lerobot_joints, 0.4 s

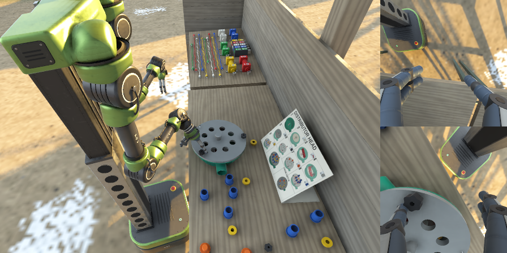R joints -52 -10 102 -40 -93 -89, 330 -19 942, 1 1 -100, -76 65 0, 126, tips 0 -79 144, 12 74 147, -12 74 147. L joints 50 -18 124 -18 -71 -152, 264 490 1037, 0 0 -100, 22 98 -1, 79, tips 0 49 145, 12 -47 147, -12 -48 147. Torso joints 827. Base. Camera 181 -748 1888, 13 68 -72, 96 -26 -7
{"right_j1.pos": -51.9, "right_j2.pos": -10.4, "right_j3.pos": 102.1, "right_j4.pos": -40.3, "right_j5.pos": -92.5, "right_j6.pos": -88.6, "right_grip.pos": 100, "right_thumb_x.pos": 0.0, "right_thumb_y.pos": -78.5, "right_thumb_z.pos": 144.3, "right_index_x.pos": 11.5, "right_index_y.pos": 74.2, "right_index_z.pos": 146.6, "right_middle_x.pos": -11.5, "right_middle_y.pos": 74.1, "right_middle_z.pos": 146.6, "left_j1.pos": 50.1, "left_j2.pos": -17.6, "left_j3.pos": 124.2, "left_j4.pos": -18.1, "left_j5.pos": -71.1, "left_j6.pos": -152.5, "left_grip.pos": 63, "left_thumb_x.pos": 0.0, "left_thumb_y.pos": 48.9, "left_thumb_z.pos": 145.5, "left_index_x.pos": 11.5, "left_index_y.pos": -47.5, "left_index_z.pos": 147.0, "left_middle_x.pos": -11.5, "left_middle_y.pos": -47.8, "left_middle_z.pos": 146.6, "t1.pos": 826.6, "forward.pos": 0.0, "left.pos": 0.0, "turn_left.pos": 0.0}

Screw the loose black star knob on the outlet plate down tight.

{"right_j1.pos": -52.3, "right_j2.pos": -12.4, "right_j3.pos": 103.7, "right_j4.pos": -40.1, "right_j5.pos": -93.0, "right_j6.pos": -87.7, "right_grip.pos": 96, "right_thumb_x.pos": 0.0, "right_thumb_y.pos": -71.7, "right_thumb_z.pos": 146.7, "right_index_x.pos": 11.5, "right_index_y.pos": 73.2, "right_index_z.pos": 146.6, "right_middle_x.pos": -11.5, "right_middle_y.pos": 74.2, "right_middle_z.pos": 146.5, "left_j1.pos": 50.3, "left_j2.pos": -17.7, "left_j3.pos": 124.3, "left_j4.pos": -18.0, "left_j5.pos": -71.0, "left_j6.pos": -152.6, "left_grip.pos": 63, "left_thumb_x.pos": 0.0, "left_thumb_y.pos": 49.2, "left_thumb_z.pos": 145.4, "left_index_x.pos": 11.5, "left_index_y.pos": -47.8, "left_index_z.pos": 147.0, "left_middle_x.pos": -11.5, "left_middle_y.pos": -47.9, "left_middle_z.pos": 146.8, "t1.pos": 826.5, "forward.pos": -0.1, "left.pos": 0.0, "turn_left.pos": 0.0}
